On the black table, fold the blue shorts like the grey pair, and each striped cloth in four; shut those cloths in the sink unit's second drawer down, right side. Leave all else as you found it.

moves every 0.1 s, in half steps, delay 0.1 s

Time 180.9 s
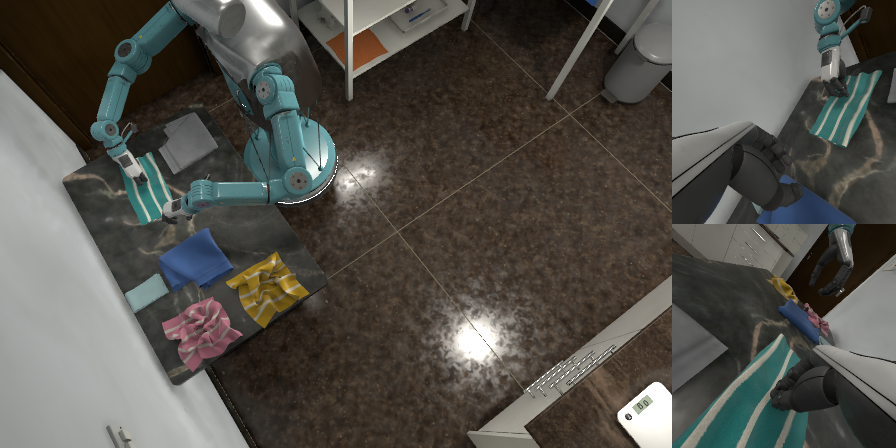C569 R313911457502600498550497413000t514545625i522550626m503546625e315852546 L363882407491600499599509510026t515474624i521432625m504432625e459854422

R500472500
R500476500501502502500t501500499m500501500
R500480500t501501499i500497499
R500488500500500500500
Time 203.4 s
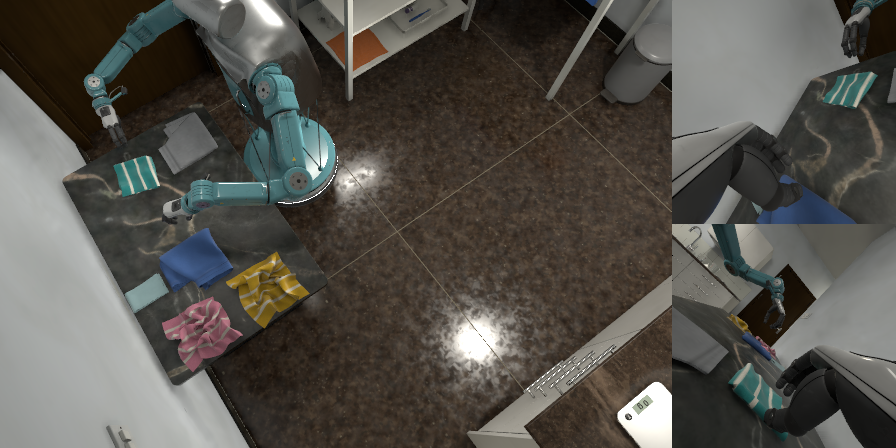C569 R294902492522583448531444423031t515524624i521569626m504569626e309872595 L363882407491600499599509510026t515474624i521432625m504432625e459854422

R500478503505502504500
R500480503504502502500
R500480500506502501500
R500482500506502501500
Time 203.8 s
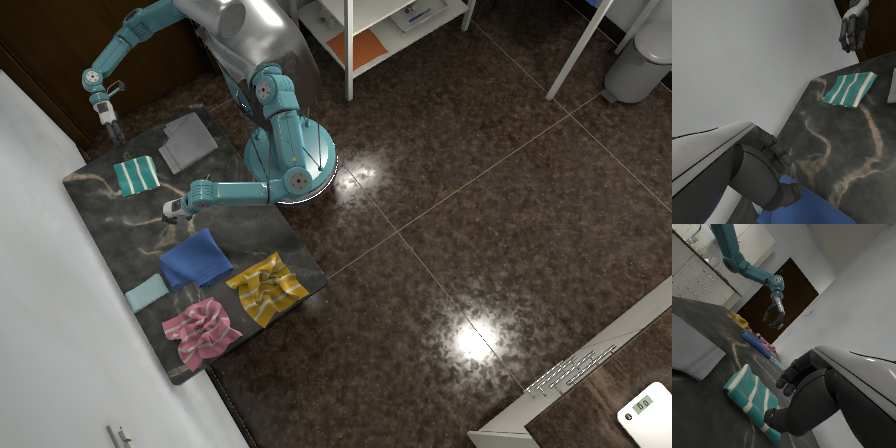C569 R294897493519585451531448421031t515524624i521569626m504569626e307868597 L363882407491600499599509510026t515474624i521432625m504432625e459854422

R500488500
hold
hold
hold
B499503500
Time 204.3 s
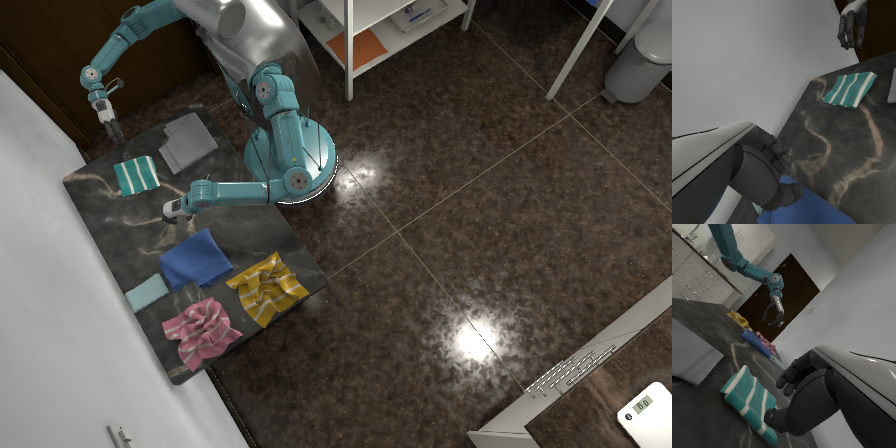C569 R294895493518587453530450419031t515524624i521569626m504569626e306866597 L363882407491600499599509510026t515474624i521432625m504432625e459854422

B498510500
B496517500
B495523500
B494529500
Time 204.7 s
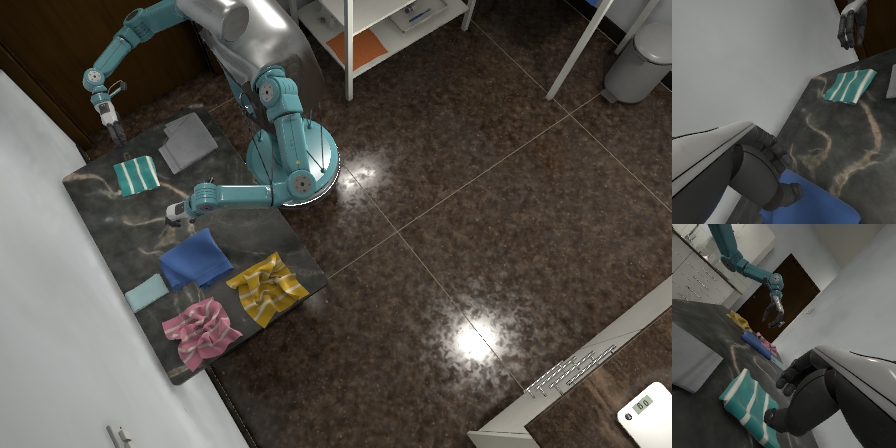C569 R298895489518586453530450419031t515524624i521569626m504569626e310866594 L367882403492600499599509510026t515474624i521432625m504432625e462854419

B492536500
B491542500
B490546500
B489551500
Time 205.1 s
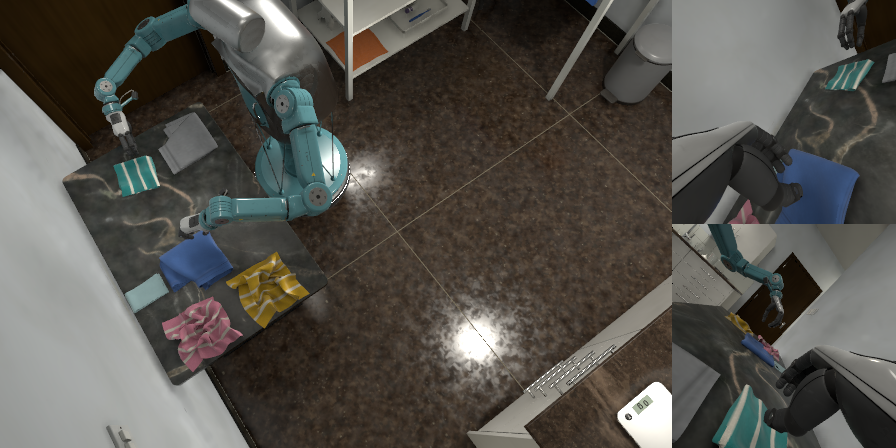C569 R311895478518586453530450419031t515524624i521569626m504569626e321866584 L380882392491600499599509510026t515474624i521432625m504432625e474854408

B488555500
B487559500
B486562500
B486565500
